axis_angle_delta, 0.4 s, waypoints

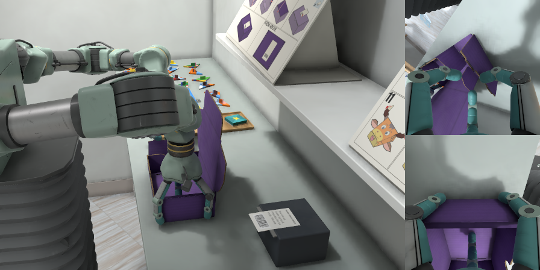R 462 -69 778, 0 -2 -100, -89 46 -1, 111, tips 0 -63 146, 55 29 147, -57 32 146. L 450 187 830, 10 -58 -81, 1 82 -58, 39, tips 0 23 130, 26 -15 132, -26 -15 132. Base. Camera 389 -908 1386, 13 89 -44, 99 -14 1

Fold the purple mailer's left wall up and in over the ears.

right position: -0.1 0.1 -0.5; rotation: -0.98 0.04 0.19 1.6; gripper: 11.0; thumb: 0.0 0.1 0.0; index: -0.1 0.2 0.0; middle: -0.1 0.1 0.1
left position: 0.2 -1.9 -2.5; rotation: 0.98 -0.19 0.10 3.8; gripper: 4.5; thumb: 0.0 0.8 0.5; index: 0.0 0.0 0.0; middle: 0.0 0.0 0.0
